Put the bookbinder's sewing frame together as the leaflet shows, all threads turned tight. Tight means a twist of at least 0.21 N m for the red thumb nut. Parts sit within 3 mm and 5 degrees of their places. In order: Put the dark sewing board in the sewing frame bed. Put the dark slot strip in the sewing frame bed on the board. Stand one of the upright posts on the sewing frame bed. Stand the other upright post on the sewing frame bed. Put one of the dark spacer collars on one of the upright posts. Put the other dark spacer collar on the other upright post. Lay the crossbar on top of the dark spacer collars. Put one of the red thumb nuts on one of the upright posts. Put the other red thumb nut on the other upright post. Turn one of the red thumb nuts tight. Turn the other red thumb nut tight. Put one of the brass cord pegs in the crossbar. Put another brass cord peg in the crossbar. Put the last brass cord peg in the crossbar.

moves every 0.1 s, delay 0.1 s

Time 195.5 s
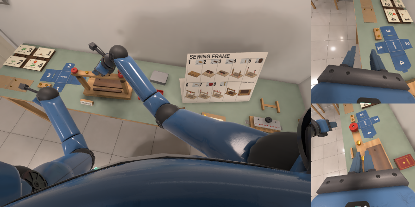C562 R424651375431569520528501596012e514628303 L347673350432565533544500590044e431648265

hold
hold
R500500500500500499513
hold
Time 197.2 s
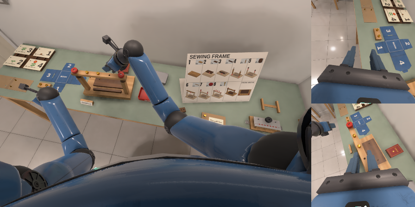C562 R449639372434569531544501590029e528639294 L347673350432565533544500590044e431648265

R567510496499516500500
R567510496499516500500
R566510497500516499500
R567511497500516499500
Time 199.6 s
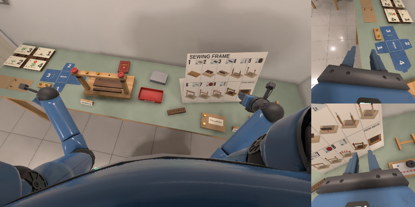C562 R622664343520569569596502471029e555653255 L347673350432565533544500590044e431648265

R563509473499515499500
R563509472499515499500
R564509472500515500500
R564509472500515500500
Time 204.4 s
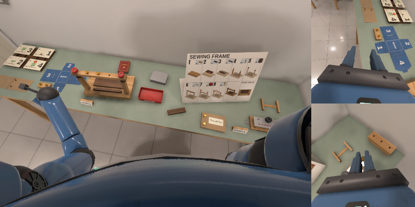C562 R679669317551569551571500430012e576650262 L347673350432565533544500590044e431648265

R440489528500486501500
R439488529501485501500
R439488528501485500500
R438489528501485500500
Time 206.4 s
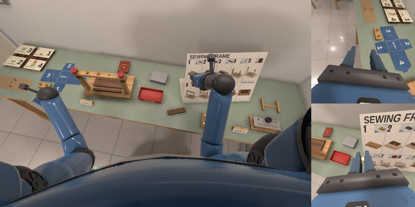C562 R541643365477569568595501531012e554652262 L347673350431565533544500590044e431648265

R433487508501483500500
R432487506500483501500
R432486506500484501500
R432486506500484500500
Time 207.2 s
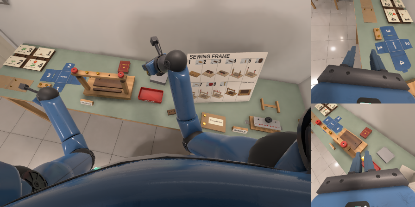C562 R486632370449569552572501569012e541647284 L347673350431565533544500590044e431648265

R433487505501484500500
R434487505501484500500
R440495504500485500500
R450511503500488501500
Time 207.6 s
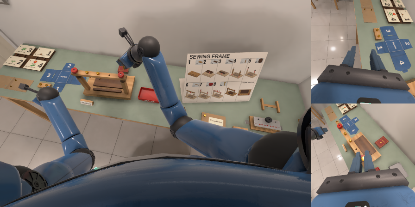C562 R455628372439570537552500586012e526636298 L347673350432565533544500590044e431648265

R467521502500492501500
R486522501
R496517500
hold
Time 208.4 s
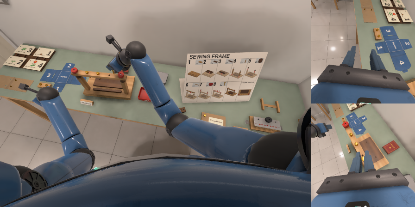C562 R446637372436569532546501589012e524636297 L347673350432565533544500590044e431648265

R490501501
R481502502501500500500
R482503503
R488503502
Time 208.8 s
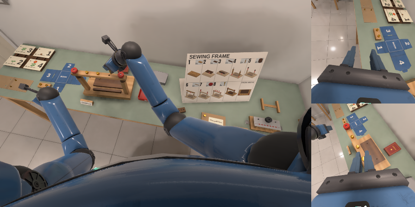C562 R440638373436569533545500589012e521635298 L347673350432565533544500590044e431648265

R494503501
R499503500
R501503500
R501504500
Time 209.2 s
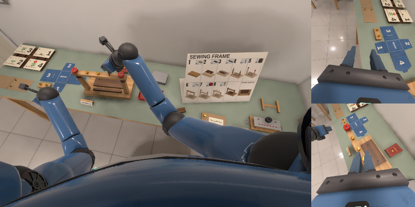C562 R438640374436569533545500589012e520635298 L347673350432565533544500590044e431648265

R500505500
R500506499
R500504499
hold
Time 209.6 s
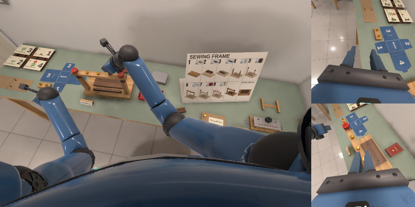C562 R439642373436569533546500589012e521635297 L347673350432565533544500590044e431648265

hold
R500509500
R500518500
R500520500
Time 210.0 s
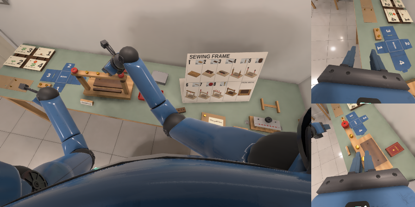C562 R438646374436569533545500589012e522636296 L347673350432565533544500590044e431648265

R500517500
R501510500
hold
hold
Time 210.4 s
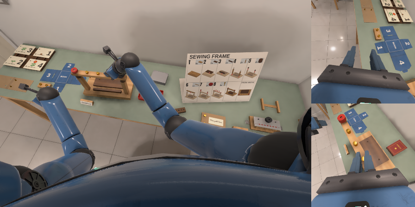C562 R439651374436569533546500589012e523637295 L347673350432565533544500590044e431648265

R500500499
R500500499500500500513
hold
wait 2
R501498500
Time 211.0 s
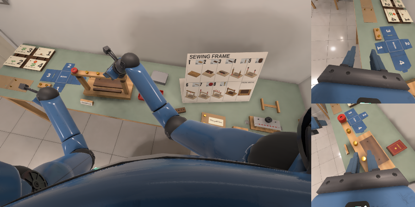C562 R438651373435569533545500589025e523637295 L347673350432565533544500590044e431648265

R507489497
R516480491
R527479478
R535482466
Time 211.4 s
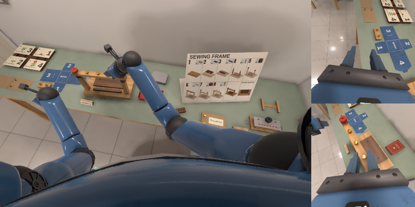C562 R444645370435569533546500589025e526640292 L347673350432565533544500590044e431648265

R540485458
R541488456
R538490458
R533492463
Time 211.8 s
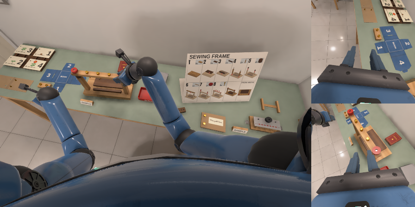C562 R461639353435569534546500589025e536647280 L347673350432565533544500590044e431648265

R525494473
R517496482
R508499491
R502500497
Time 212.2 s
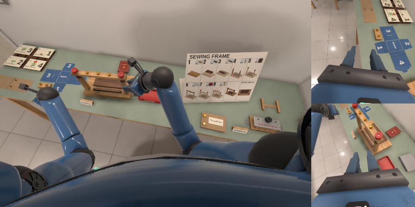C562 R470636342435569533546500589025e541650274 L347673350432565533544500590044e431648265

hold
hold
R500500500500499500540 L500499500501500500540
R500500500500500500540 L500499500501500500540
R500500500500500500540 L500500500500500500540
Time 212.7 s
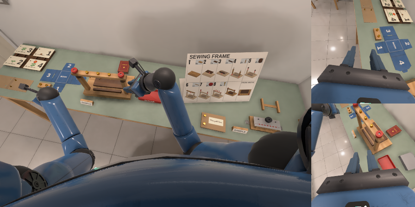C562 R471636342435569533545500589025e541650274 L347673350432565534544499590044e431648265

R500500499500500500540 L500500500500500500540
R500500500500500500540 L500500500500500500539
R500499500500500500538
hold
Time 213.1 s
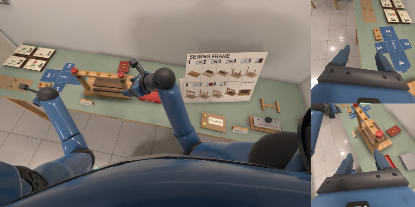C562 R471636342435569533545500589077e541650274 L347673350432565534544499590084e431648265

hold
hold
hold
hold
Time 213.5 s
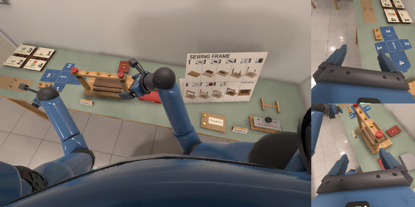C562 R471636342435569533545500589093e541650274 L347673350432565534544499590094e431648265

hold
hold
hold
hold
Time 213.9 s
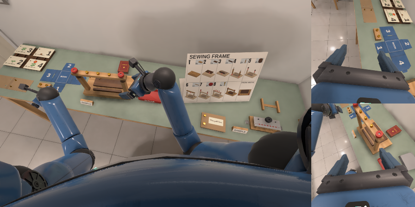C562 R471636342435569533545500589093e541650274 L347673350432565534544499590094e431648265

hold
hold
hold
hold
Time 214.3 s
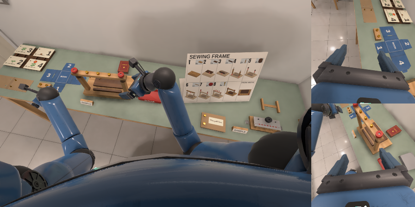C562 R471636342435569533545500589093e541650274 L347673350432565534544499590094e431648265

done
